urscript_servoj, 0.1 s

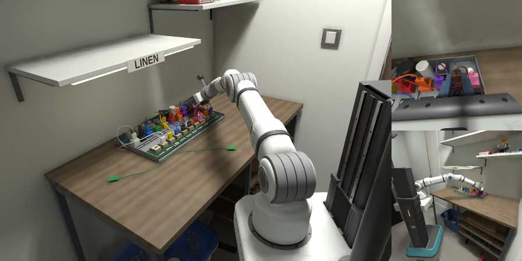R joints 82 71 43 63 40 94, 309 -848 72, 65 -50 -58, -61 -79 0, 21. Torso joints 471. Base. Camera 268 553 651, 1 -88 -47, -100 1 -4
servoj([1.4298, 1.2407, 0.7443, 1.0979, 0.6966, 1.6488])
rq_move(207)
set_torso([0.471])
set_base([0.000, 0.000, 0.0000])

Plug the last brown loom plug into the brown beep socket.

servoj([1.4295, 1.2480, 0.7407, 1.1013, 0.6945, 1.6445])
rq_move(255)
set_base([0.000, 0.000, 0.0004])
